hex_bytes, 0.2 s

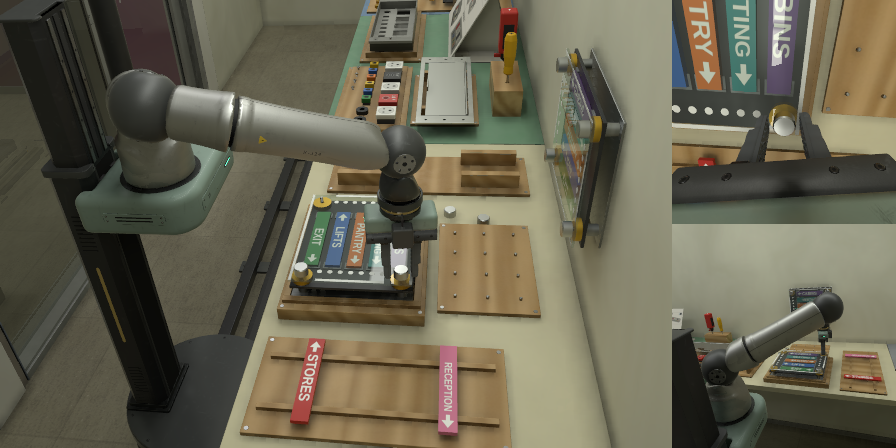R 58 710 840, 0 100 0, 100 0 2, 34. Base. Camera 786, -4 59 81, 100 7 0

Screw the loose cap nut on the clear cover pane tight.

8048027FF8037FE2A5B1C800800800
